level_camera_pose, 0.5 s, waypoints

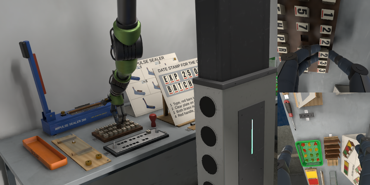R 461 243 1894, 0 100 0, -57 0 82, 126, tips 0 -75 146, 12 74 147, -12 74 147. L -151 573 1517, 0 100 0, -58 0 82, 15, tips 0 17 146, 12 -15 147, -12 -16 147. Base. Camera 605, -2 28 96, 100 9 0
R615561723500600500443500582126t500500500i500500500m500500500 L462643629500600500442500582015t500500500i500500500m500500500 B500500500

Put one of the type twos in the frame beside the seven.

L468635623500600500442500582000t500496499i500503499m500504499
